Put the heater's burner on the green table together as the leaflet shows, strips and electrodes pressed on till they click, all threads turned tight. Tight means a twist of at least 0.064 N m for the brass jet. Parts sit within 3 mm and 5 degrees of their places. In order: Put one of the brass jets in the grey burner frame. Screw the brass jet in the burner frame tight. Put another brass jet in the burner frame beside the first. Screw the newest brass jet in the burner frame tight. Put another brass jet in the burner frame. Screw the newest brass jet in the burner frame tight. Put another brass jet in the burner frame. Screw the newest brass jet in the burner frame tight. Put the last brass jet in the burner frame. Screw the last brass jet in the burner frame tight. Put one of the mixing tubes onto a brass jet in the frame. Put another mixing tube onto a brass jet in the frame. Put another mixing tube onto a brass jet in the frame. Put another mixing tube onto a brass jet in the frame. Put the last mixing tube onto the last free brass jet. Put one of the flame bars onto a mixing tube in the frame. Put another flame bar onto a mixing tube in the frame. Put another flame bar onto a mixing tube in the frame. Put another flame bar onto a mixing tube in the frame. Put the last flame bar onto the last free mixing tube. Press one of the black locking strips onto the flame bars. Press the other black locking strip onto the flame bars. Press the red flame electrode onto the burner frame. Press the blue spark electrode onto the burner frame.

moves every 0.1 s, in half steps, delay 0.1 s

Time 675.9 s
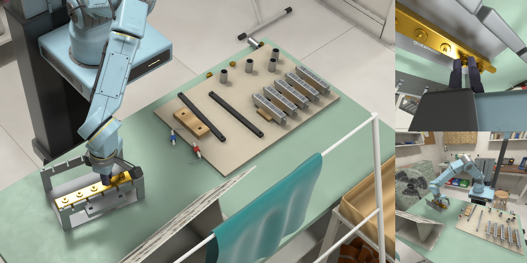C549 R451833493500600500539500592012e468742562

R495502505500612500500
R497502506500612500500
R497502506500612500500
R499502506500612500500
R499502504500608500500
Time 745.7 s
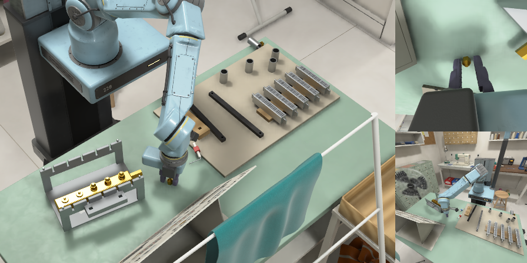C549 R492841499499600498405500530022e497754574

R496500501502498500478
R496500501
hold
hold
hold
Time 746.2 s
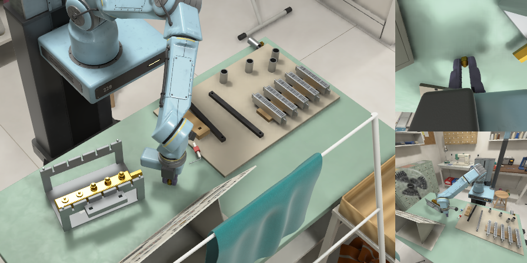C549 R492841499500600500404500528012e495754572

hold
hold
hold
R500488500e503498505
R498474500500496500500e499490508
R484454497500482500500
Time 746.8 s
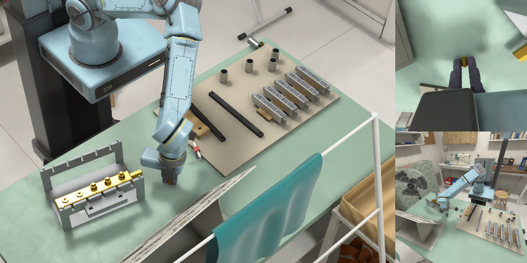C549 R492841499500600500404500528012e495754573

R465444492500464500500
R442452486500438500500
R424472483500416500500
R414482479500404500500
R412486479500402500500e421470473
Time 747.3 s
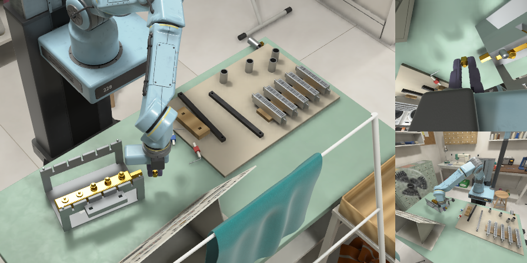C549 R480829497500600500401500483012e483744571

R414488481500404500500e425476475
R414490481500402500500e423480477
R412488481500402500500e421482476
R414490479500402500500e420486478
R416490480500404498500e422490481
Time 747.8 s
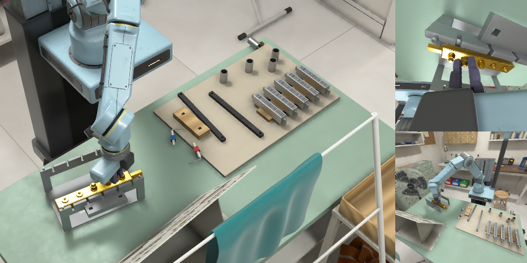C549 R456826492499600500455500411012e461737563

R416492480500404498500e424496483
R426504483498416500500
R443516488498436500500
R467524492500462500500
R487524496
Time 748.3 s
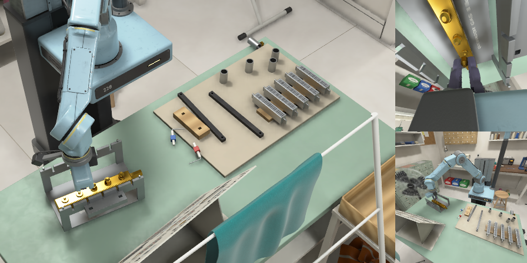C549 R436826487500600500533500406012e443737559

R500516500500496500500
hold
hold
hold
hold
hold
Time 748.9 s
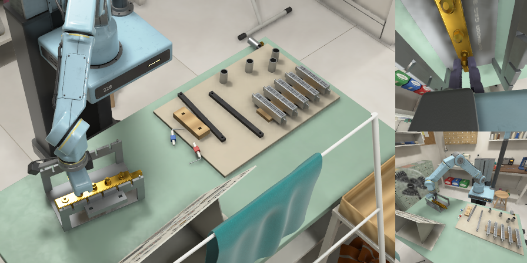C549 R434830487500600500540500408012e441738557

hold
R500504498
R500510498
R500512498
R500510500
R500510500
R500508500
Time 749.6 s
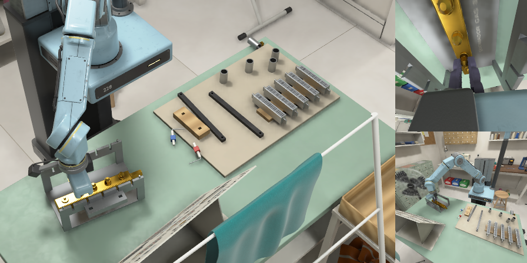C549 R434832487500600500540500408012e441739556

R500504500
hold
hold
R500502500500516500500
R502502500500538500500
R504502499500568500500
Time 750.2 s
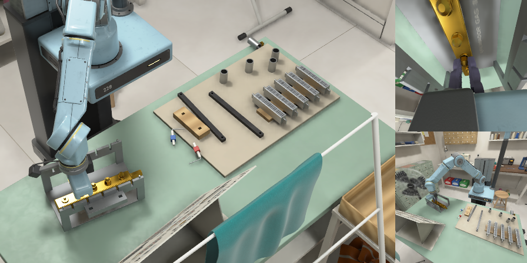C549 R434832487500600500535500406012e441740556

R504502499500594500500
R504502499500606500500e547512500
R505502497500612500500
R503502496502614502500
R503502496502612502500
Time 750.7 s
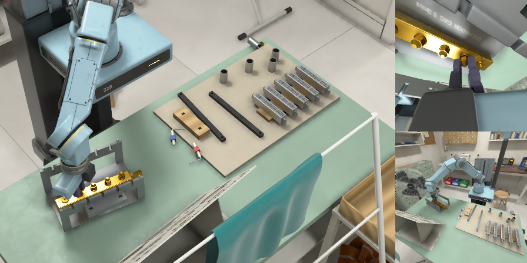C549 R435832487500600500452500412012e451742556

R501502496500616500500
R499502496500614500500e546528494
R499502496502614500500
R497502495502614500500
R497502495502616500500
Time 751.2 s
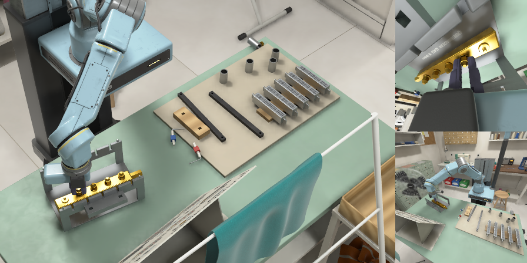C549 R436833485500600500400500499012e463748555

R494502497502614500500e540540491
R494502497502614500500
R492502499502614500500
R492502499500616500500
R492502501500614500500e534550492
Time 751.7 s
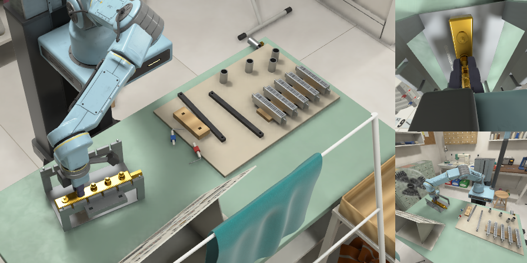C549 R435833484501600500453500588012e473758553

R493502503502614500500
R493502503502614500500
R493502505500614500500
R495502505500614500500e526554492
R495502505502616500500
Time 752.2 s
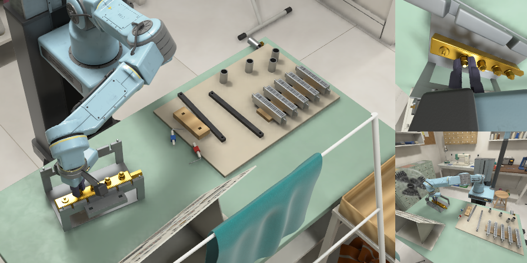C549 R434833484500600500555500584012e480770551

R497502506500616500500
R499502506500614500500
R499502506500614500500e515556494
R501502506500616500500
R501502504500614500500
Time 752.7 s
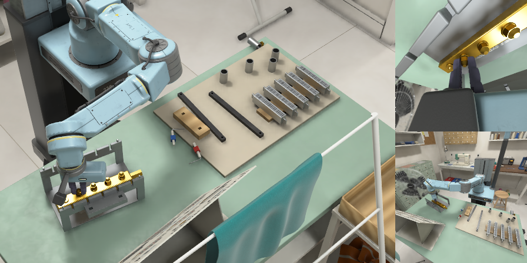C549 R433833486501600500600499490012e485784549

R503502505500612500500e509560495
R504500503500604500500
R502500500500580502500
R502500500500550502510
R500500500500524500508
